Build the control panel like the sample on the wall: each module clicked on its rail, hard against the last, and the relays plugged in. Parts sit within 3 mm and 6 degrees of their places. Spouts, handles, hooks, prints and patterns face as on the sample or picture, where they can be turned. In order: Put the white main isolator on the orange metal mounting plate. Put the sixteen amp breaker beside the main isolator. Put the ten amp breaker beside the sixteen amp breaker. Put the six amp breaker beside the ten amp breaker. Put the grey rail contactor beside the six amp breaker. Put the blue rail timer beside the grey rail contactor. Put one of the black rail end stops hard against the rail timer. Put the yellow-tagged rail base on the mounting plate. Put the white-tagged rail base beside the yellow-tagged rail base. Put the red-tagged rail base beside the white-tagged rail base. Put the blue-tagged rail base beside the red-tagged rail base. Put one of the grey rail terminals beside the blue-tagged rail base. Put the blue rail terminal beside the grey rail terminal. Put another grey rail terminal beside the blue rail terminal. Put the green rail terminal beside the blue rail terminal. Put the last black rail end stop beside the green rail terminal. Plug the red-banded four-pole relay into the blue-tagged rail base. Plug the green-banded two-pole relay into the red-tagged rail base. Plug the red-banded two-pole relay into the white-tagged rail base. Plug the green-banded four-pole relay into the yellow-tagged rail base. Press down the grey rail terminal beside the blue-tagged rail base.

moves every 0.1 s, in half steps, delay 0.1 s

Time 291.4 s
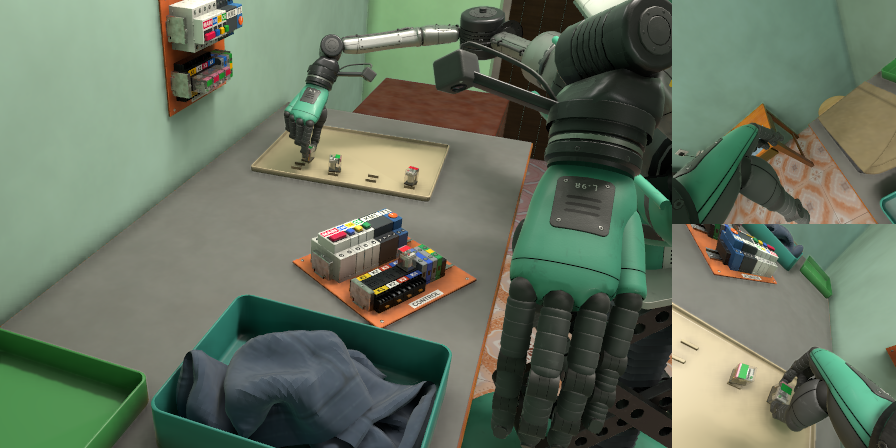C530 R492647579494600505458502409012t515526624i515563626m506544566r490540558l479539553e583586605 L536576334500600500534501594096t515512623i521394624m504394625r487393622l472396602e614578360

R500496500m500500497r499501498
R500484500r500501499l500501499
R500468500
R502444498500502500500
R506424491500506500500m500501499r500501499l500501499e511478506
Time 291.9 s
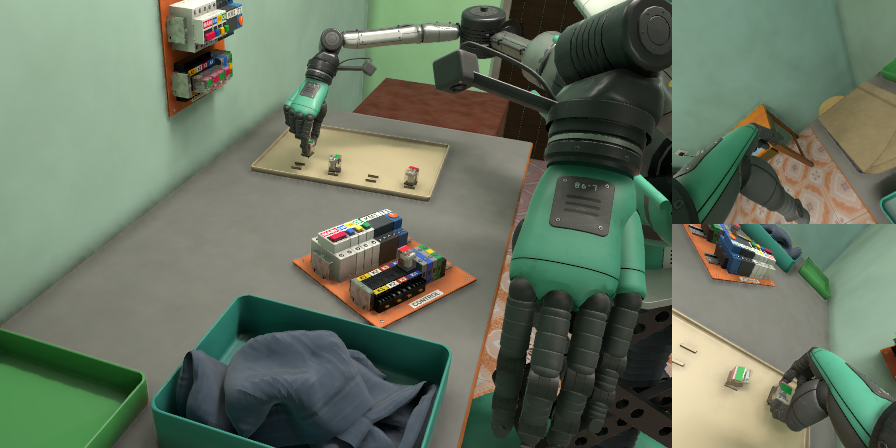C530 R492641579494600505457502410012t515526624i515563626m506544563r490541557l479541552e584585606 L536576334500600500534501594096t515512623i521394624m504394625r487393622l472396602e614578360

R514418464500520500500
R523424431500536500500
R529448405498548500500
R535474392498556500500
R538490385496560499500
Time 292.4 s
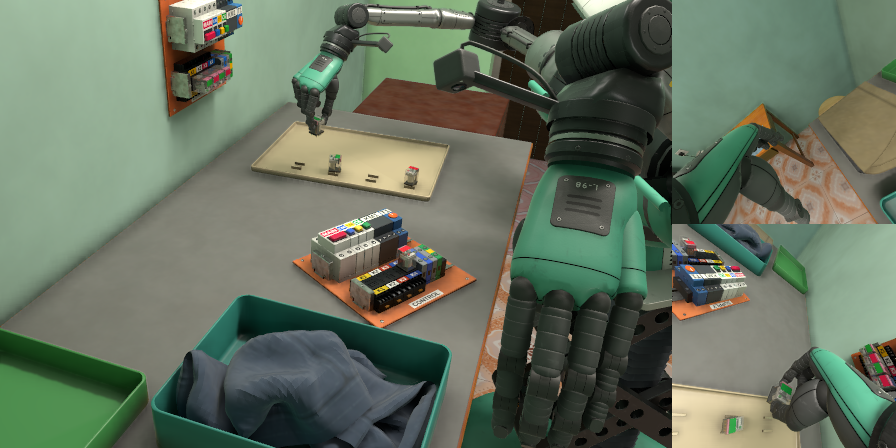C530 R498625560496600506429502429013t515526624i515563626m506545563r490542556l478542551e591582609 L536576334500600500534501594096t515512623i521394624m504394625r487393622l472396602e614579360

R537496382496560499500e489480492
R537500382496560499500
R539498383496562501500
R538500385496562501500
R536500384496560501500e415440426
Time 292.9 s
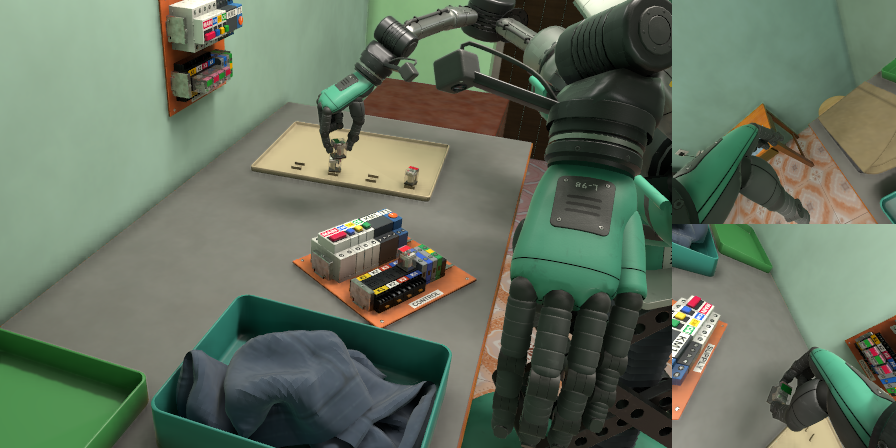C530 R508624528499600504403500477013t515526624i515563626m506545563r490542556l478542551e581574602 L536576334500600499534501594096t515512623i521394624m504394625r487393622l472396602e614578360

R535500384496560501500
R536498384498562502500
R538500385498562502500e413450361
R537500382498560502500e426460351
R537498382498560502500e442474341
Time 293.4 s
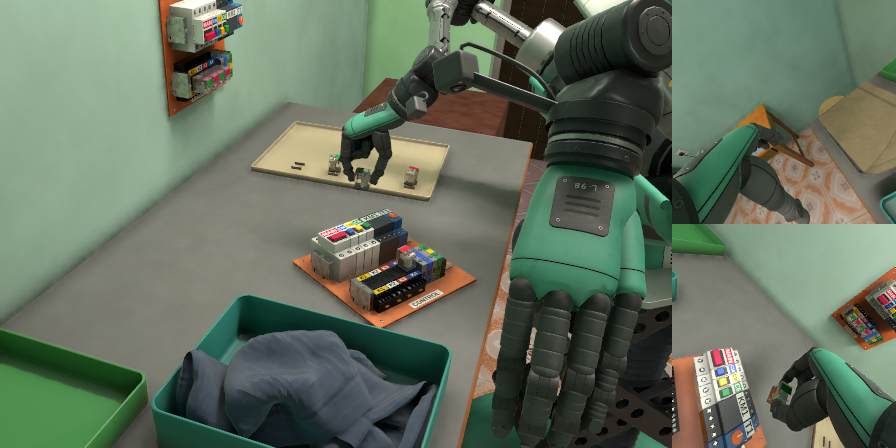C530 R518624497500600503406499533013t515526624i515563626m506545563r490542556l478542551e558560569 L536577334500600499534501594096t515512623i521394624m504394625r487393622l472396602e614578360

R539500383498560502500e459488336
R538510385498560502500
R537522392498556502500
R529542420498540502500
R518556450498524502500
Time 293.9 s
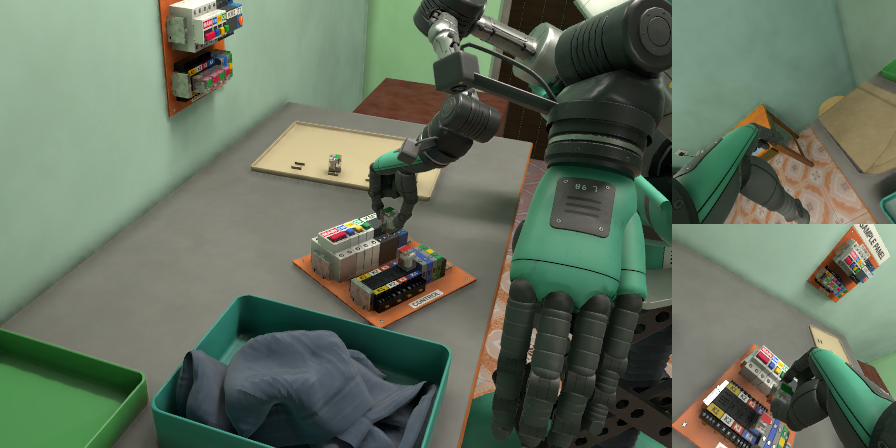C530 R527629468500600502434498575013t515526624i515563626m506545563r490542556l478542551e551563530 L536577334500600500534500594096t515512623i521394624m504394625r487393622l472396602e614578360

R508552477e489550470
R501538494e485552494
R500520500500500500500e491530505
R500506502
R500498500500500502500
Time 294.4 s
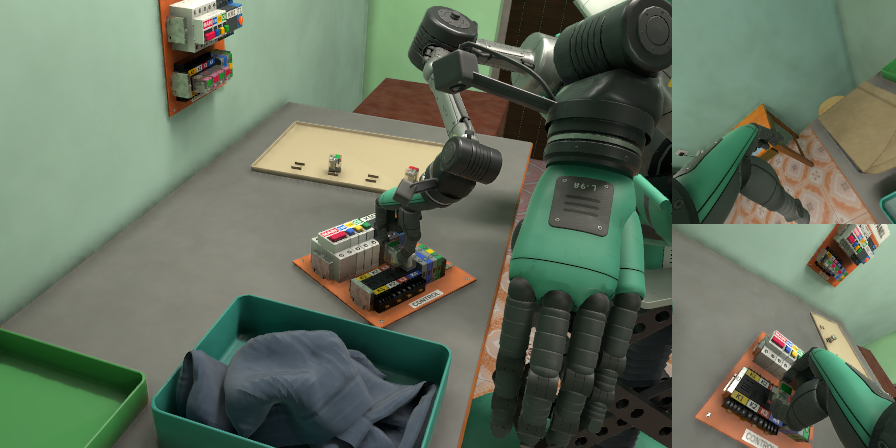C530 R528638465500600502438498578013t515526624i515563626m506545563r490542556l478542551e549572526 L536576334500600499534501594096t515512623i521394624m504394625r487393622l472396602e614578360

hold
hold
hold
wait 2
R504504503
R506508503498498502500e502490500
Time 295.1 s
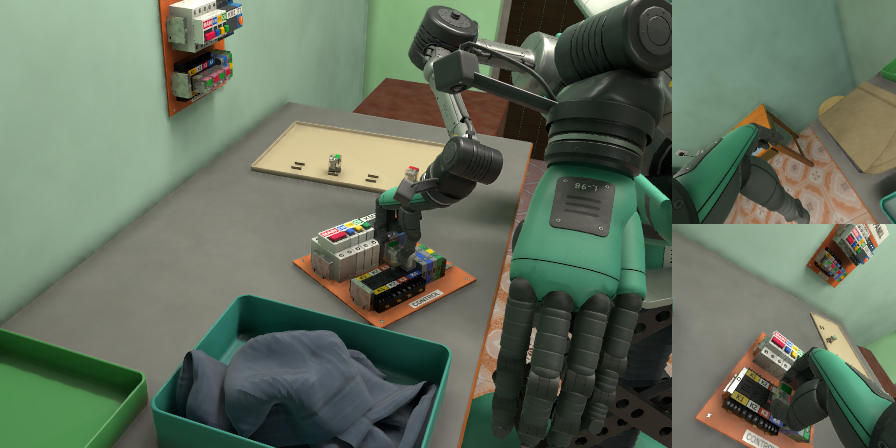C530 R528638465499600502437498578013t515526624i515563626m506545563r490542556l478542551e549572526 L536577334500600500534500594096t515512623i521394624m504394625r487393622l472396602e614578360

R504512503
R502512502
R500510502
R500508500
R500508500
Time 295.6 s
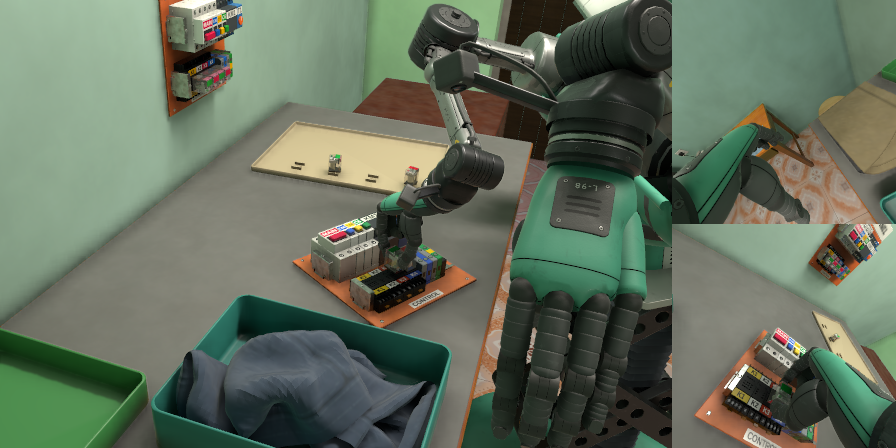C530 R529641465498600501437498577013t515526624i515562626m506545563r490542556l478542551e549572526 L536576334500600500534500594096t515512623i521394624m504394625r487393622l472396602e614578360

R500512500
R500512502
hold
hold
R500508500
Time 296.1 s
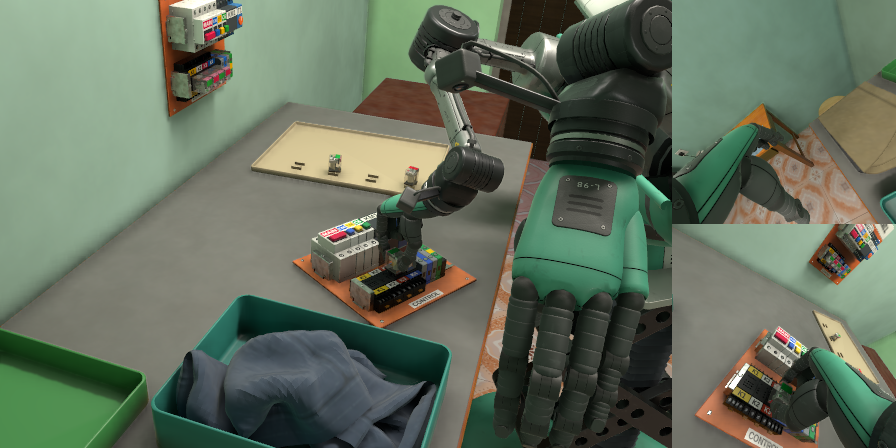C530 R529642466498600501437498578013t516526624i515562626m506545563r490542556l478542551e549572526 L536576334500600500534501594096t515512623i521394624m504394625r487393622l472396602e614578360

hold
hold
R496504497505498497500t502526491i505473488r500501500
R493502495507498491500t502529490i506470486e500514490
R491502493507500491500t502530490e498522488
R493502495t502530489e497522491
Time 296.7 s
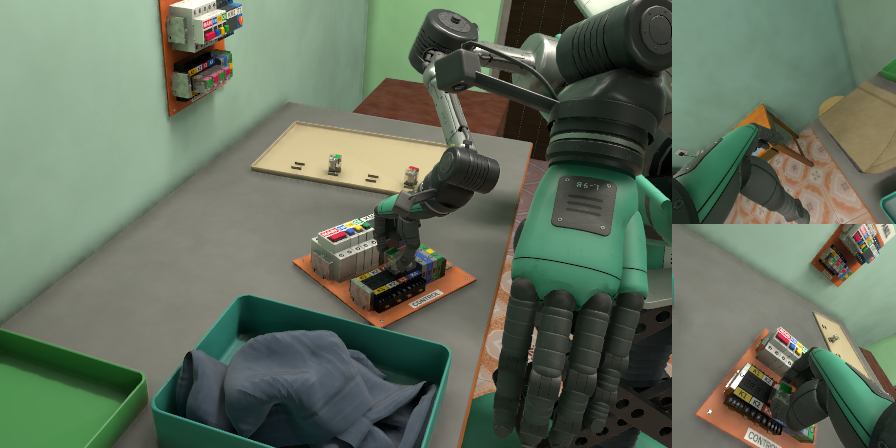C530 R528642465503600504437498577012t515526624i515562625m506545563r490543556l478542551e549574524 L536576334500600500534501594096t515512623i521394624m504394625r487393622l472396602e614578360

R496502497502500498500
hold
R500504500
R500506500e496516501
R504508503497500504500
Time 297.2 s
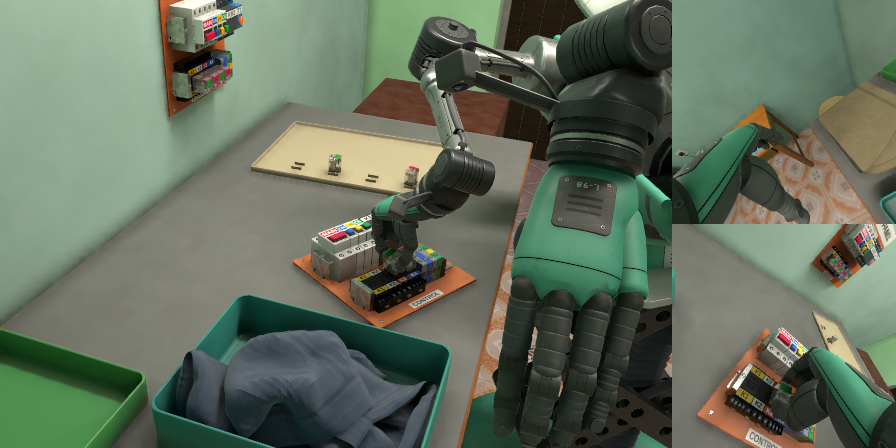C530 R528642465503600506437498577012t514527624i515562625m506545563r490543556l478542551e548577524 L536576334500600500534501594096t515512623i521394624m504394625r487393622l472396602e614578360

R505510505493500507500
R507512507493500507500
R507514507495498505500e501490508
R505518505
R504522503500500500500
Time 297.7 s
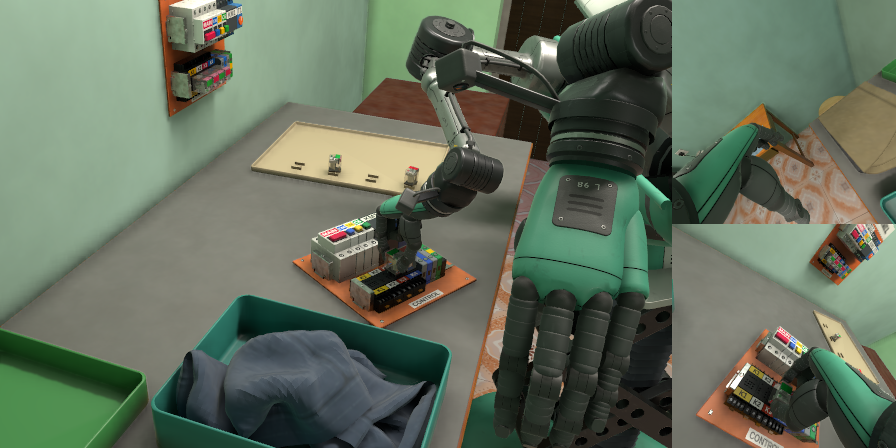C530 R529642465498600501437498577012t516527624i515562625m506545563r490543556l478542551e548576527 L536576334500600499534501594096t515512623i521394624m504394625r487393622l472396602e614578360

R500526500
R496526499
R498530500
R503530505
R504532503
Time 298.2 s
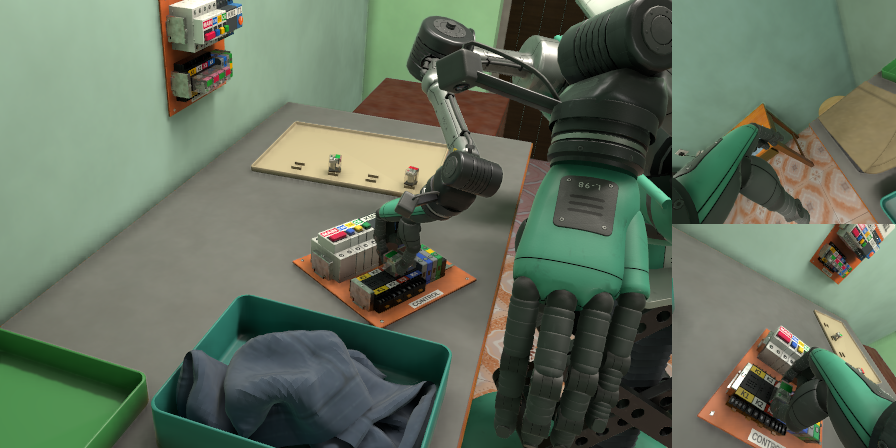C530 R529644465497600501437498578012t515527624i515562625m506545563r490543556l478542551e548577527 L537576334500600500534501594096t515512623i521394624m504394625r487393622l472396602e614578360

R500532500
hold
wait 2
R500522500t502523493i504477491
R500516500t501517496i503482494
R500510500t501513497i502485495
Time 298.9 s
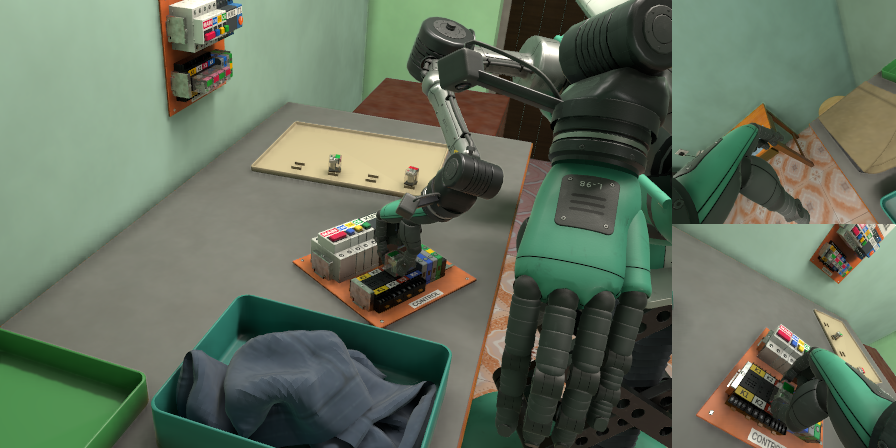C530 R529644465497600501437498578012t515527624i515562625m506545563r490543556l478542551e548577527 L537576334500600499534501594096t515512623i521394624m504394625r487393622l472396602e614578360

R500506500t501511498i502488497
R500502500t501509498i502490497e503490496
R502498500t500508499i501492498e505480497
R502498500t500507499m500500501
R500496500t500506499i501493498r499500501l500500501
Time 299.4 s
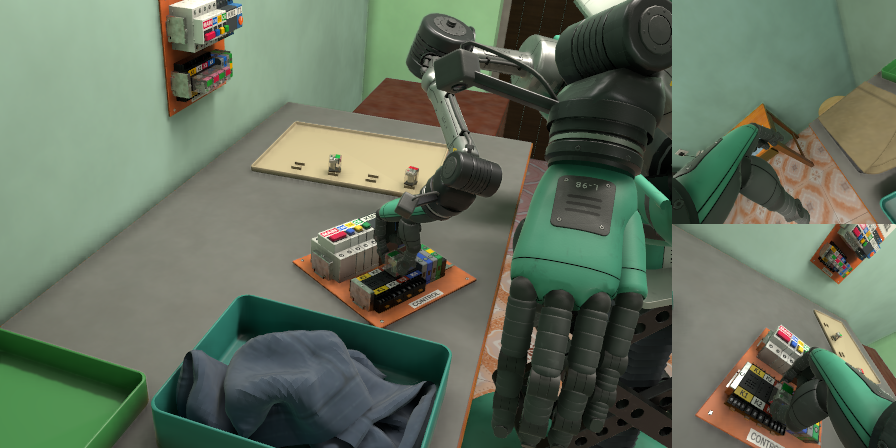C530 R529644466498600501437498578014t515525624i515563625m506545563r490543556l478542551e548574526 L536576334500600500534500594096t515512623i521394624m504394625r487393622l472396602e614578360

R500494500m500499502
R500494500t500506499i501494499m500499502r500499502l501499502
Rm500499503r500499502
Rt500505499l501499502
Rm500500502r500500501
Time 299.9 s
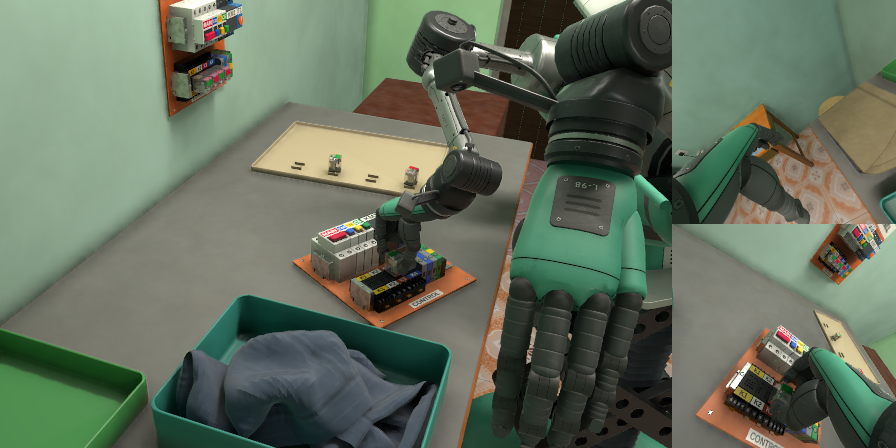C530 R529643465498600501437498577014t515525624i515563626m507544566r490542559l479541554e548574526 L536576334500600500534501594096t515512623i521394624m504394625r487393622l472396602e614578360

Ri501494498r500500501
Rt500504499i500496499
R502496500t500501500i500499500
R502494500t500499500i500501500m500500499r500500499
R500482500i500501500e505482497
R500468500t500498500i500502500e506474501
R500446502t500497500i500503500e507470507
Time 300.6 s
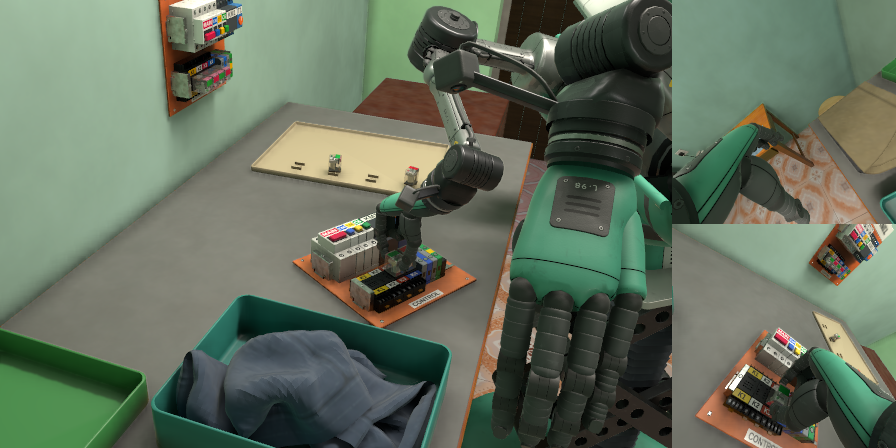C530 R529639465498600501437498577016t515523625i515565626m507544566r490542559l479541554e549571526 L536577334500600500534500594096t515512623i521394624m504394625r487393622l472396602e614578360

R493430507500494500500t500495500i500507500m500500502r500500501e508464515
R463434527502474500500t500492500i500511499m500499503r500500502l500500502
R433456550502450500500t500495500i500509499m500498504l500500503
R424476571502436500500t500499500m500500506r500500502
R434492583502432498500i500501500r500500502
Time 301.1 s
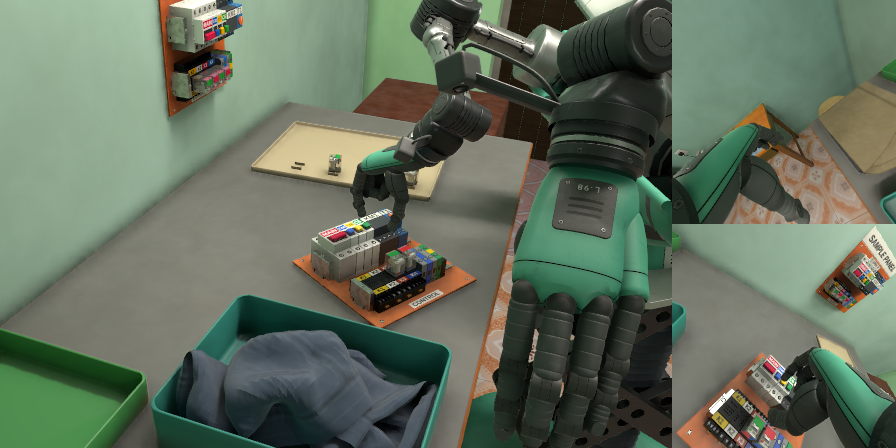C530 R517625475498600501416497554028t515516625i515576625m507542570r490542561l478540556e550563544 L536577334500600500534500594096t515512623i521394624m504394625r487393622l472396602e614578360

R453498594502430498500m500501504l500500502e527500648
R472500601500430500500r500500502e546508657
R497500609500430500500r500500502e567524664
R514498618502432500500r500500502l500499501e590536662
R530500620502436500500e608548647
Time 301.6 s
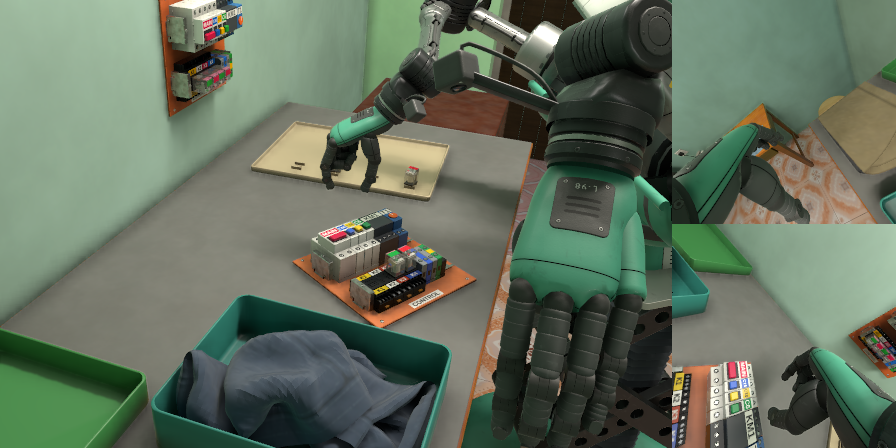C530 R511625503498600501400498491027t515518625i515576625m507543574r490542564l478540558e564568586 L536576334500600500534500594096t515512623i521394624m504394625r487393622l472396602e614578360

R540498616502440500500r500499501
R551500613502444500500r500499501l501500501
R558500610502448500500l501500501
R562500607500452500500r500499501
R566500606500456498500
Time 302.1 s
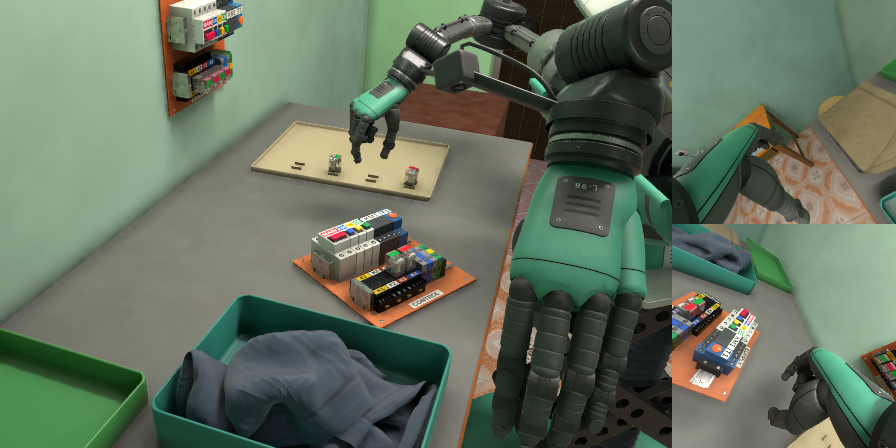C530 R525625533495600499418496444027t515518625i515576625m507543574r490541565l479539560e600586612 L536576334500600500534500594096t515512623i521394624m504394625r487393622l472396602e614578360

R573504603502458498500
R575508599502460498500e616570498
R576518595503462496500e603570486
R569534586501468496500e593558478
R546556556501480496500e564530482
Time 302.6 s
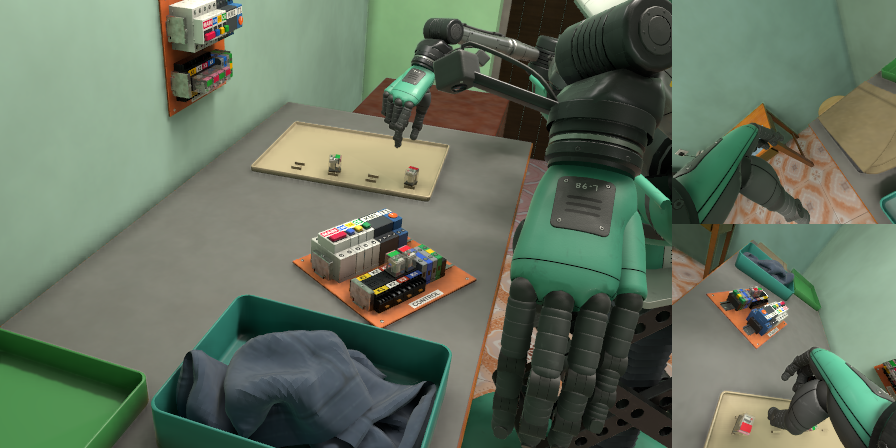C530 R544629558494600498442495419027t515518625i515576625m507543574r490540566l479539560e632604612 L536576334500600500534501594096t515512623i521394624m504394625r487393622l472396602e614578360

R519572523e536510491
R503562507503498496500e513502496
R500544502
R500522502
R502506500500500500500
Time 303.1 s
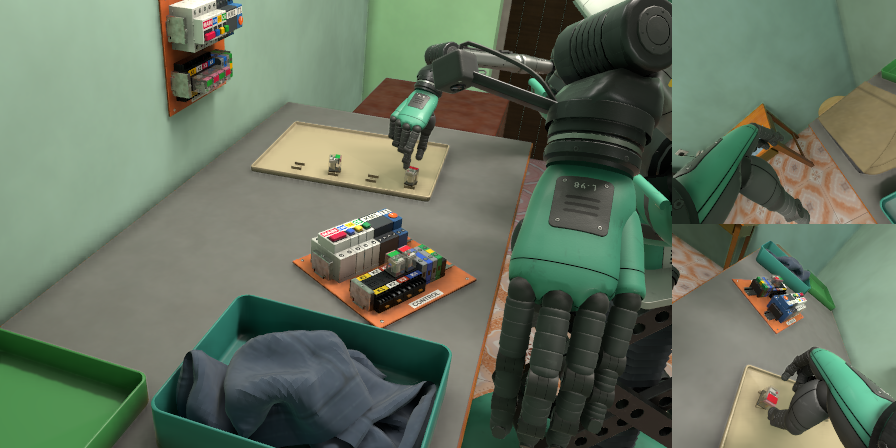C530 R547643561496600498445496417027t515518625i515576625m507543574r490540566l479539560e637606610 L536576334500600500534501594096t515512623i521394624m504394625r487393622l472396602e614578360

hold
hold
hold
R500516502500500498500t500505500i500495500
R500532502498500498500
R500536500t500505500i500495500
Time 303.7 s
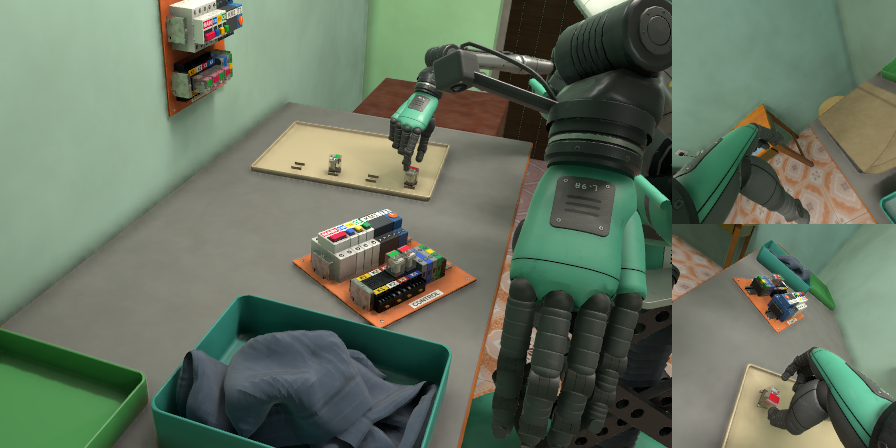C530 R547645561497600498445497417024t515519625i515573625m507543574r490540566l479539560e638605610 L536576334500600500534501594096t515512623i521394624m504394625r487393622l472396602e614578360

R500530500t500505500i500495500
R500518500t500505500i500495500
Rt500505500i500495500
Rt500505500i500495500
Rt500501500i500495500
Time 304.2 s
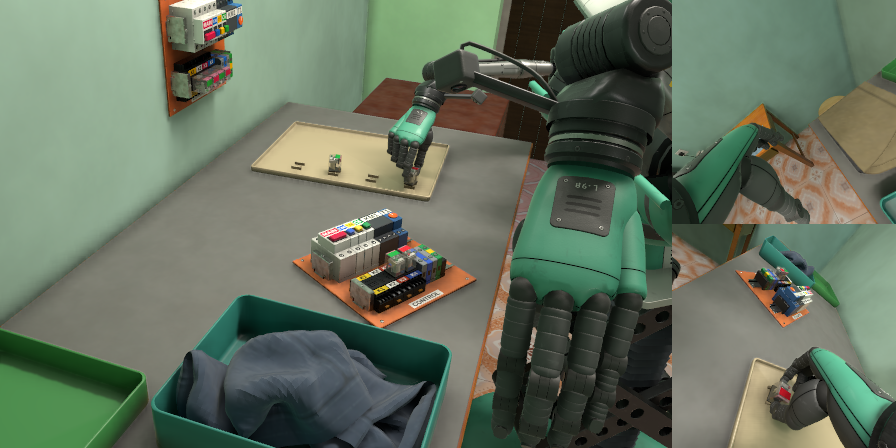C530 R547651561497600498445496417014t515526625i515567626m507543574r490540566l479539560e638605610 L536576334500600500534501594096t515512623i521394624m504394625r487393622l472396602e614578360

Rt500504499i500496499
Rt501511497i501490497m500500498r500500498l500500498
R500498500t501519494i502484494m500500497r500500497
R500484500t502520494i503483494m500500497l501500497
R500466500i503482494m500500497r500500497e496506499
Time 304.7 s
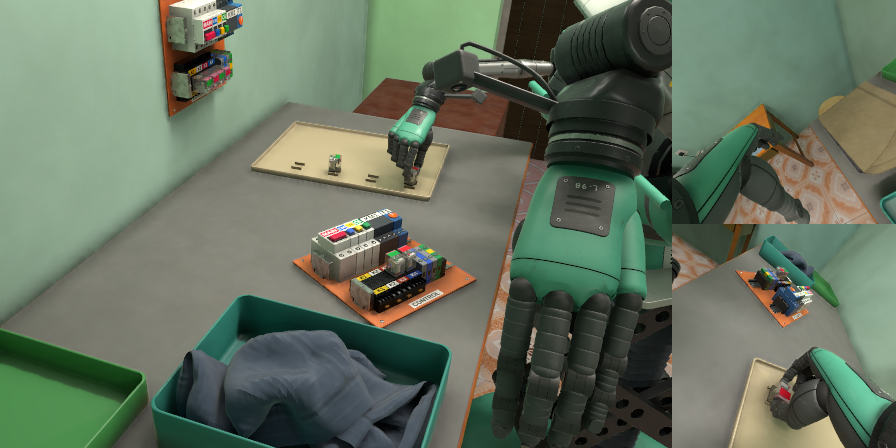C530 R547650561497600498445496417011t515528624i515565625m507543572r490540564l479539558e638605610 L536576334500600500534501594096t515512623i521394624m504394625r487393622l472396602e614578360

R500440500m500500497r500500497l501501498e492504501
R501418496500498498500m500500497l500500498e481500505
R496404477500492498500m500500497r500500497l500500498e455486513
R489402452500482500500e432468520
R481424418500470500500m500500497r500501497l500501498e402450519
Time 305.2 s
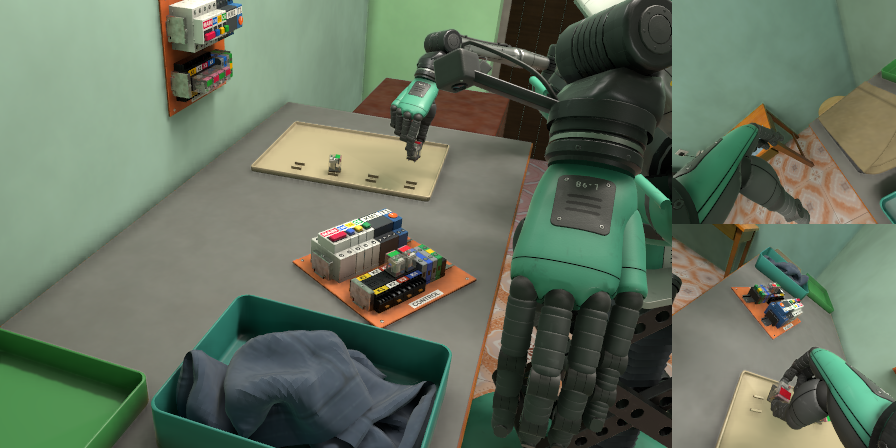C530 R546630557497600498449497414011t515528624i515565625m507544568r490540560l479540555e629602613 L536576334500600499534501594096t515512623i521394624m504394625r487393622l472396602e614578360

R474454395500462498500e384434514
R472480382500458498500t501519494m500500497l500501498
R473496376500456498500r499501498l500501498
R471502376500456500500
R471502376498456500500m500501499
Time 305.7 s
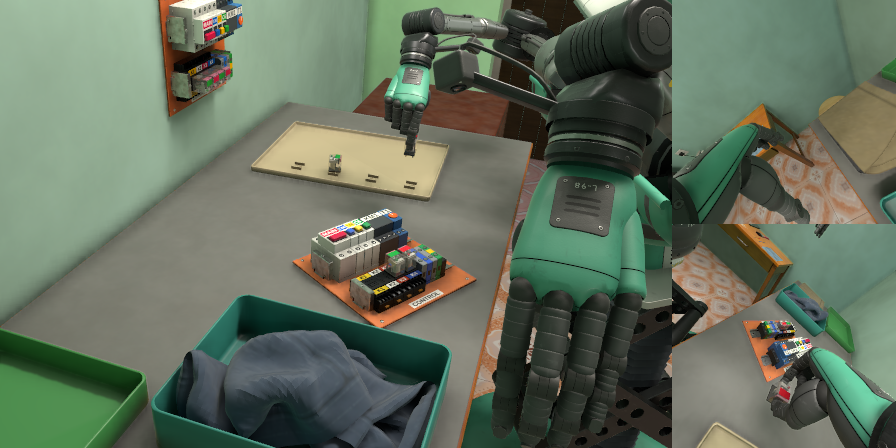C530 R539621528499600499483498401011t515528624i515565625m507544564r490541557l478541552e595582610 L536576334500600499534501594096t515512623i521394624m504394625r487393622l472396602e614578360

R471502376498456500500r500502499e372440427
R471502376498456500500e380446412
R471502376498456500500e386466399
R469502376498456502500e396482388
R469502376498456502500e407496374
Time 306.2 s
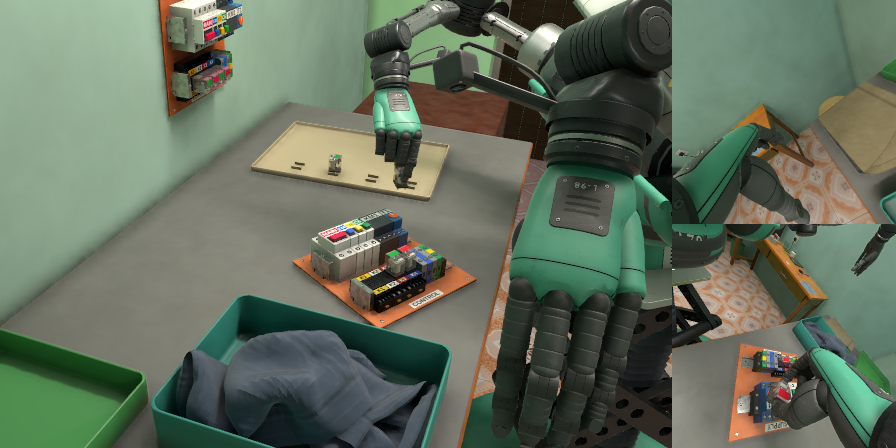C530 R531621495501600499524499403011t515528624i515565625m507545563r490543556l478542551e563570585 L536576334500600499534501594096t515512623i521394624m504394625r487393622l472396602e614578360

R471506376498456500500e418502364
R470520380500456500500
R473536388500460502500
R482556422498472502500
R490572460498486502500e485538451
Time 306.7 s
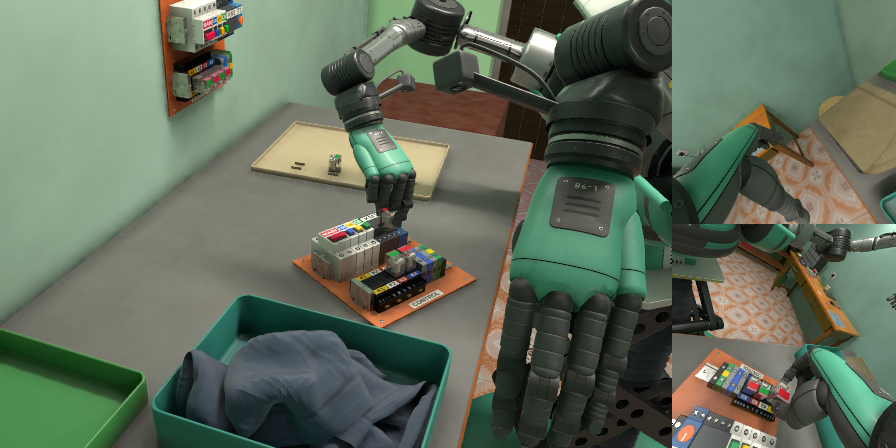C530 R524626463501600499559499420011t515528624i515565625m507545563r490543556l478542551e547576551 L536577334500600499534501594096t515512623i521394624m504394625r487393622l472396602e614578360

R494564489e493526481
R498544500
R500524502
hold
hold
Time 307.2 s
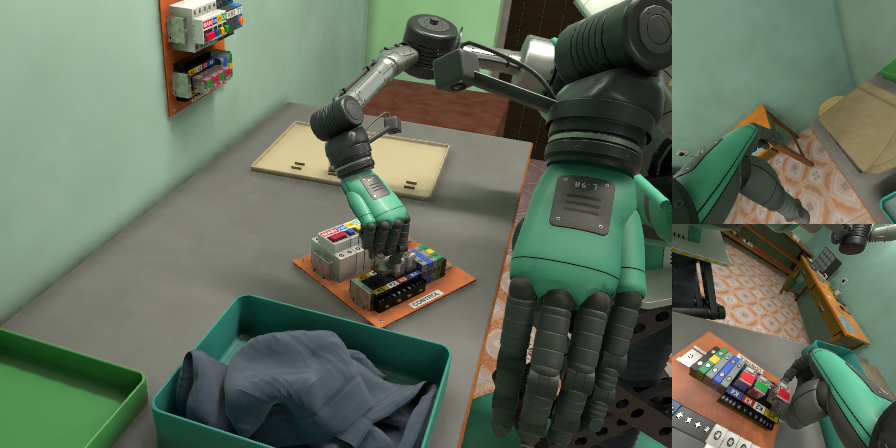C530 R523639460501600499562499422011t515528624i515565625m507545563r490543556l478542551e546580548 L536576334500600500534501594096t515512623i521394624m504394625r487393622l472396602e614578360

hold
hold
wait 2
R506502503
R509504507
R509506507
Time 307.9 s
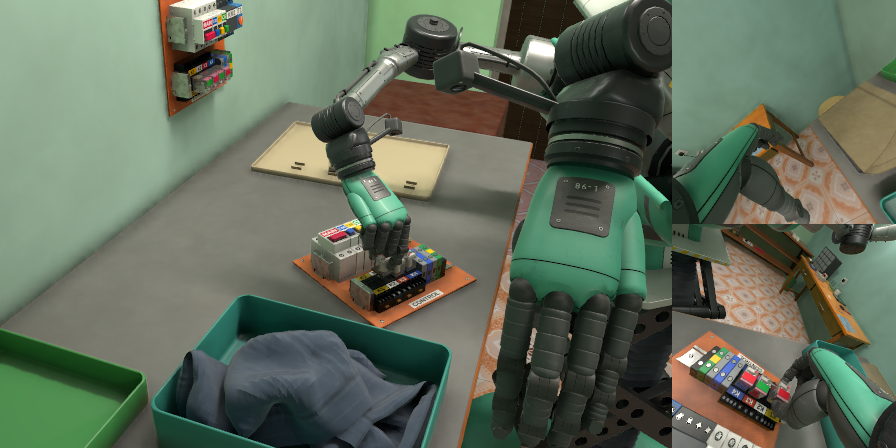C530 R524639461501600499562499422011t515528624i515565625m507545563r490543556l478542551e546580549 L536577334500600500534500594096t515512623i521394624m504394625r487393622l472396602e614578360

R507506507
R505506505
R502506502
R500506500
R500508500
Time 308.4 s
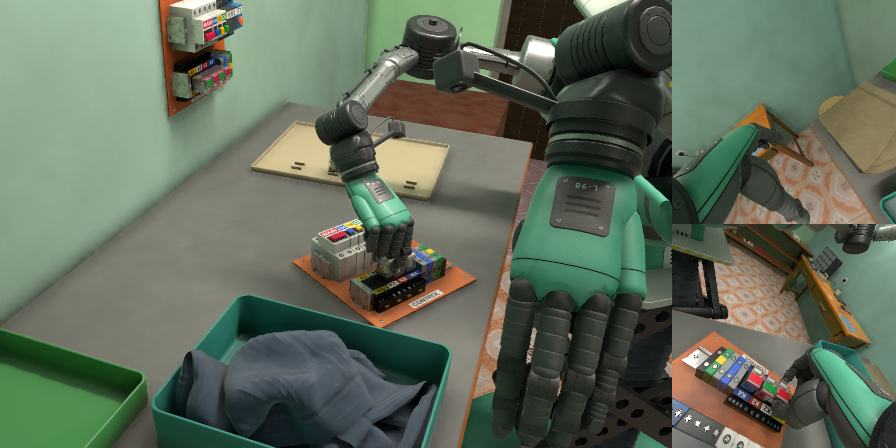C530 R525641462501600499562499422011t515528624i515565625m507545563r490543556l478542551e546581551 L536576334500600500534500594096t515512623i521394624m504394625r487393622l472396602e614578360

R500512500
R500514500
hold
R500512500
hold
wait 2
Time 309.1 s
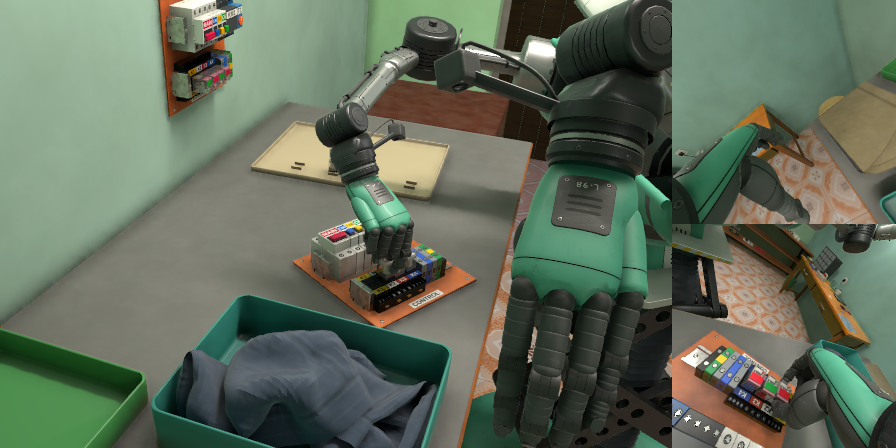C530 R525641462500600498562498422011t515528624i515564625m507545563r490543556l478542551e546582551 L536576334500600499534501594096t515512623i521394624m504394625r487393622l472396602e614578360

R496506497503498494500t503527491i505474490
R491502493506498491500t503530489i505471488
R491502493507500493500t503531488i503470487
R495504495505500495500t500531488
hold
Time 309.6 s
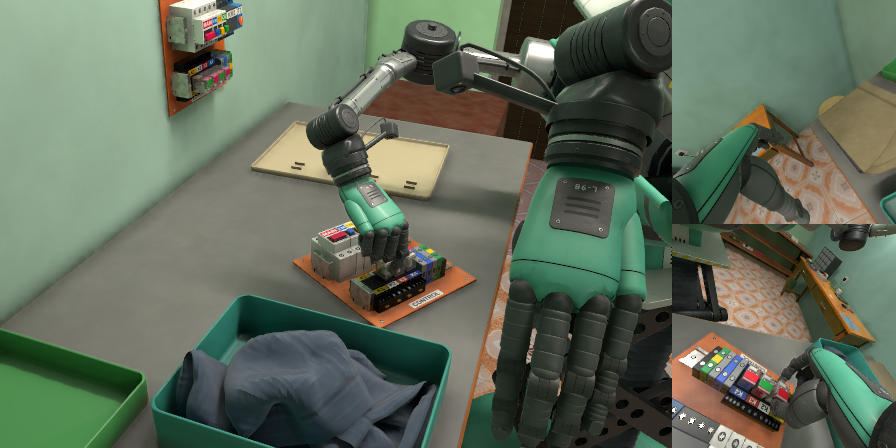C530 R523641461506600502562498421011t516528624i517564625m507545563r490543556l478542551e546583546 L536577334500600500534500594096t515512623i521394624m504394625r487393622l472396602e614578360

hold
hold
R500506500
R504508503497500504500
R507510505495500507500
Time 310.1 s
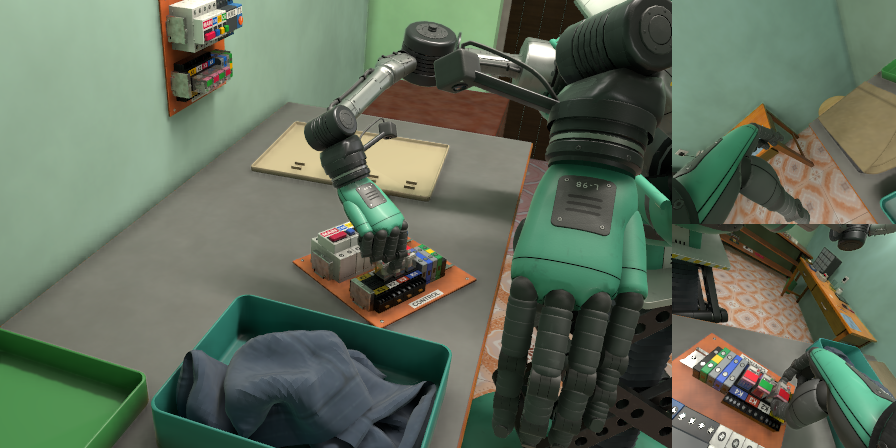C530 R524641461505600501562498422011t516528624i517564625m507545563r490543556l478542551e546583547 L536576334500600500534501594096t515512623i521394624m504394625r487393622l472396602e614578360

R507512505495500507500e503494521
R507514505495500505500
R506518503
R504522503
R500526500
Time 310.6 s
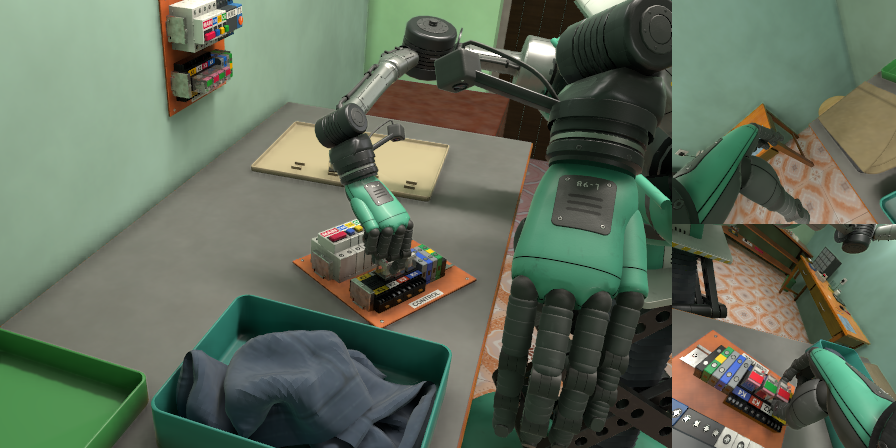C530 R525642462501600498562498421011t515528624i516564625m507545563r490543556l478542551e546582551 L536576334500600499534501594096t515512623i521394624m504394625r487393622l472396602e614578360

R496530497
R498532498502498500500
R504534503
R502532502
R500534500
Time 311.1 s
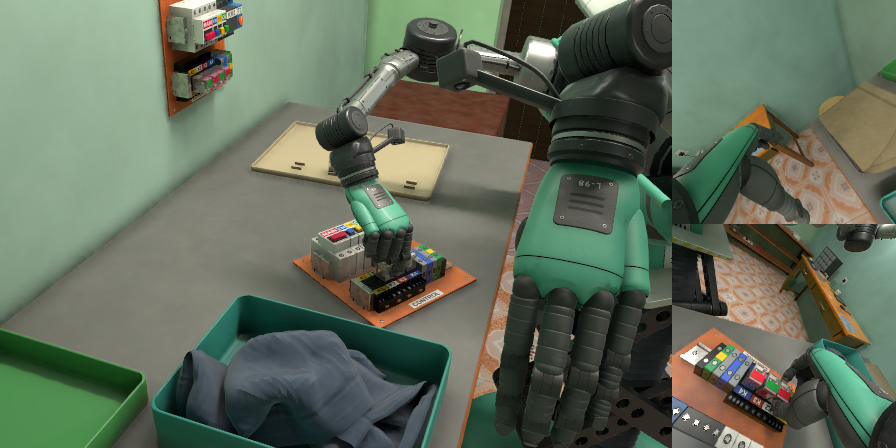C530 R525643461500600497562498422011t515528624i516564625m507545563r490543556l478542551e546582550 L537576334500600499534501594096t515512623i521394624m504394625r487393622l472396602e614578360

R500534500
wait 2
R500526500t502525492i503478492m500501499l500500499
R500520500t502519494i502483495
R500514500t501515496i501487496
R500508502t501513497i501490497
R500502502t501511498i501492498
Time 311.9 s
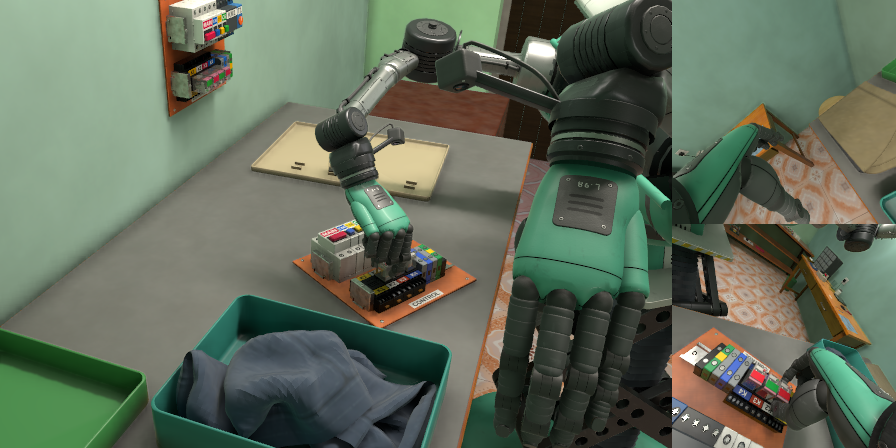C530 R525643461500600498562498422012t515527624i516564625m507545562r490543556l478542550e546583550 L536576334500600499534501594096t515512623i521394624m504394625r487393622l472396602e614578360

R500500500t501510498i501493498
R500498500t501508499i501493499m500499501l501500501
R500496500i501494499r500500501
R500494500t501507499m499499502r500499502l501500502
Ri500494499m499500502r500499502l500499502
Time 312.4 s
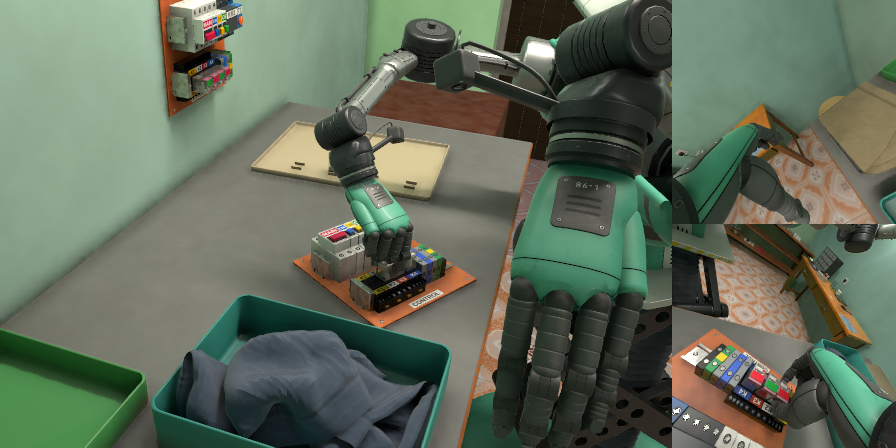C530 R525642462500600498562499422013t515527625i516565625m507545563r490543556l478542551e546582550 L536576334500600500534501594096t515512623i521394624m504394625r487393622l472396602e614578360

Ri500495499m500500503r500499502
R500496500t500506499l500499501
Rm500500502r500499501l501500501
Rr500500501l501500501
Rt500504499i500496499r500500501
R500496500t500501500i500499500r500501500l499500500
R500494500t500499500i500501500m500500499r500500499
R500482500t500499500i500501500l500500499e502486500
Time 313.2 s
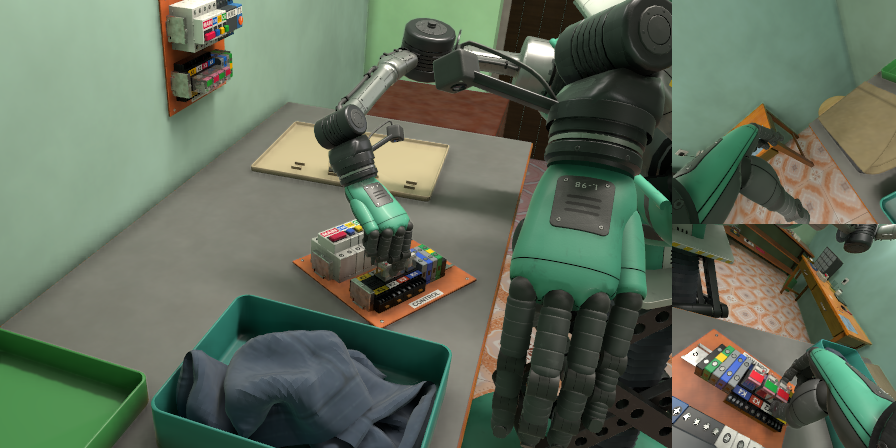C530 R525642462500600498562498422014t515526625i515566626m506544566r490542559l478540554e546582551 L536576334500600500534501594096t515512623i521394624m504394625r487393622l472396602e614578360

R500470502t500498500i500502500e504480503
R499454516500496500500t500497500i500503500e504478511
R496444538500492500500t500495500i500505500m500500502r500500501l500500501e508476526
R488452573498486500500t500492499i500508499r500500502l501498503e511486546
R482470604498478500500t500494499m500500506e515496561
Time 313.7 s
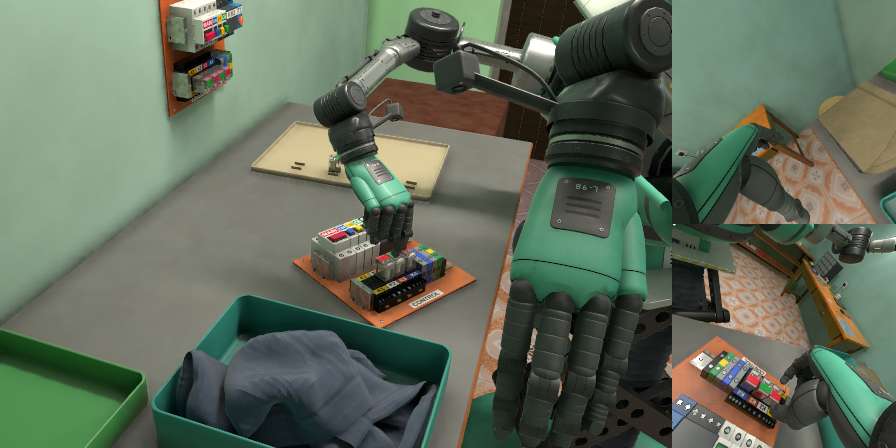C530 R524631467500600498566498425020t515522625i515571626m506544566r490542559l478540553e548577556 L536577334500600500534500594096t515512623i521394624m504394625r487393622l472396602e614578360

R481486621498474500500i500504500m500500506r500500502l501498503e516504563
R481496622498474500500t500499500r500500502l500500502e519510562
R481500621500474500500m500500503l500500502e518512553
R481502622500474498500r500500502e519510548
R479502622500474498500r500500502l500500502e520504542
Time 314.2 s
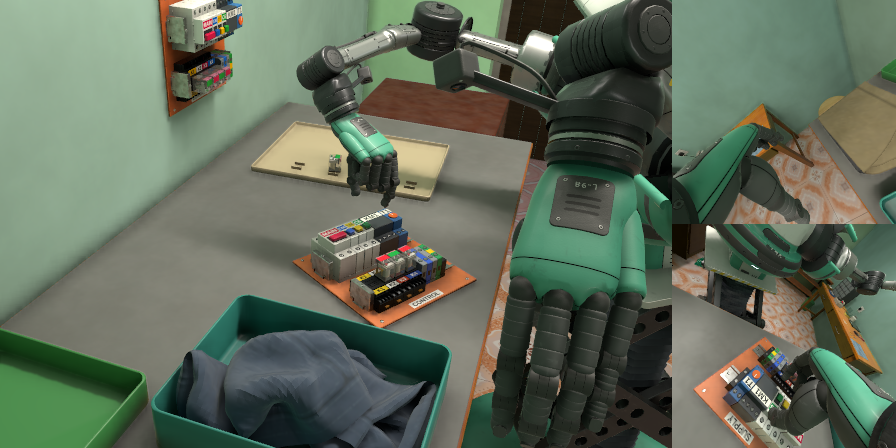C530 R519628499500600495581497442028t515517624i515576626m506544573r490542562l479538557e553579573 L536577334500600500534500594096t515512623i521394624m504394625r487393622l472396602e614578360

R478500624500472500500e522504540
R478500624498472500500r500500502e517508533
R479502622498474498500e518508529
R479502622500474498500r500499501e515504523
R481502622500474498500r500499501e513498518
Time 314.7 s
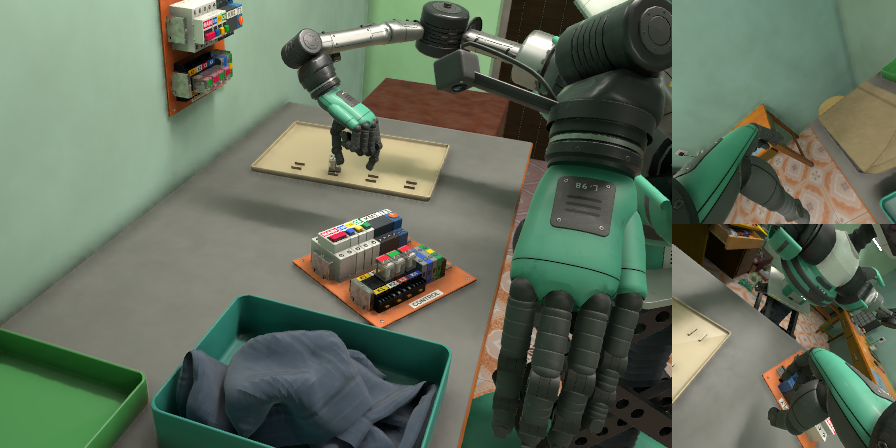C530 R513628532502600492593495463028t515517625i515576626m506544574r490542565l478538559e558580582 L536576334500600500534500594096t515512623i521394624m504394625r487393622l472396602e614578360

R481504621500474498500e511474508
R482504617500474498500e507448493
R480510616500474498500e501444480
R480522614500476498500e492460472
R484544589500482500500
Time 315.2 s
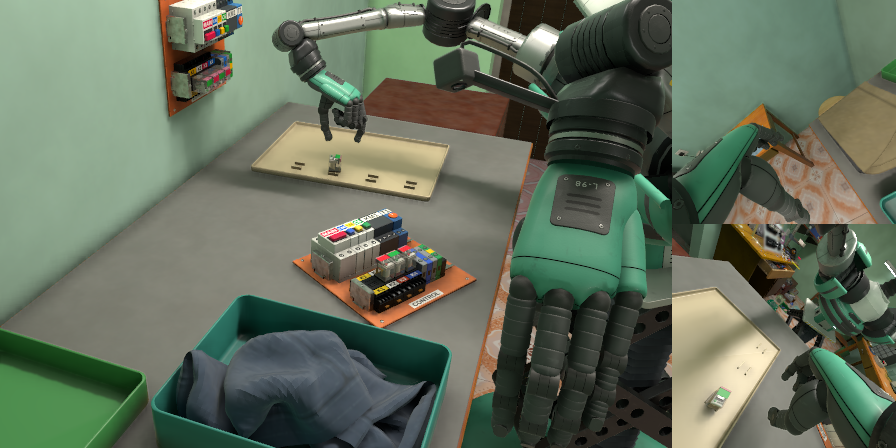C530 R508630563505599491599494486028t515517625i515576626m506544574r490541566l478538559e559571580 L536577334500600500534501594096t515512623i521394624m504394625r487393622l472396602e614578360

R489558555502488500500
R496558528502494500500e495542507
R499542508e496538510
R500524502
hold
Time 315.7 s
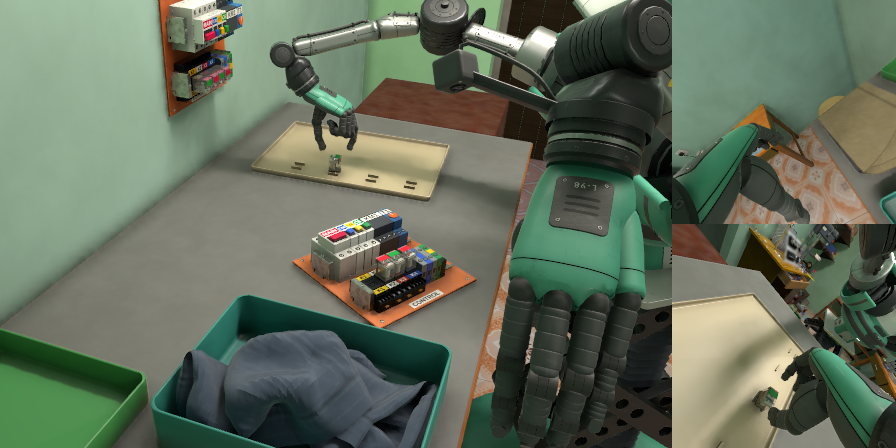C530 R507642574506599492600494493028t515517625i515576626m506544574r490541566l478538559e558578581 L536576334500600499534501594096t515512623i521394624m504394625r487393622l472396602e614578360

hold
hold
hold
R502516500491500505500t500506500i500494500
R502532500482502509500e518526529
R502536502487502508500i500494500e511526522
